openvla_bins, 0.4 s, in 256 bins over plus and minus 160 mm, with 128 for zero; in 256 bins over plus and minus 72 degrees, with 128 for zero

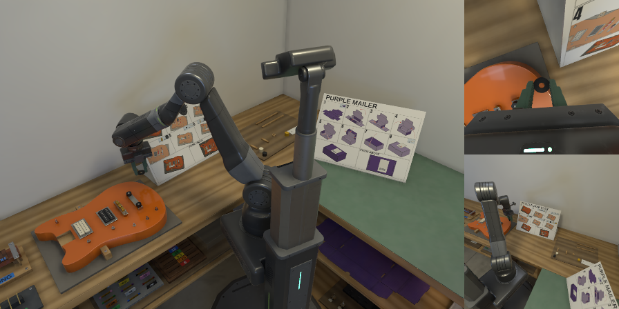R -371 64 1456, 1 76 65, 90 -29 32, 29. Base. Camera 1869, -4 -81 -59

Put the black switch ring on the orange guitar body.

65 157 92 128 118 122 0 128 128 128
